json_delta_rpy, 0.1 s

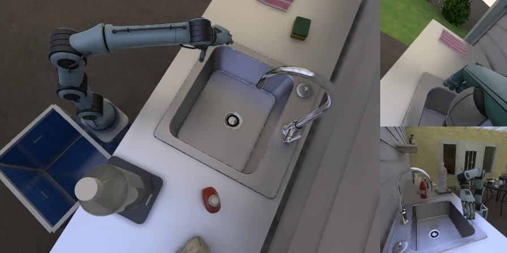R 777 -364 96, 0 0 -100, 100 0 0, 114, tips 18 -13 147, 25 124 148, 5 125 149, -15 125 145, -33 123 122. Camera 250 -680 944, 22 18 -96, 65 -76 1

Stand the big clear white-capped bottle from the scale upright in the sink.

{"arm": {"position": {"x": -1.5, "y": 0.1, "z": 0.8}, "thumb": {"thumb_x": 0.0, "thumb_y": 1.5, "thumb_z": 0.5}, "index": {"index_x": 0.0, "index_y": -2.0, "index_z": 0.5}, "middle": {"middle_x": 0.0, "middle_y": -2.0, "middle_z": 0.0}, "ring": {"ring_x": 0.0, "ring_y": -2.0, "ring_z": 0.0}, "little": {"little_x": 0.0, "little_y": -1.5, "little_z": 0.5}}}
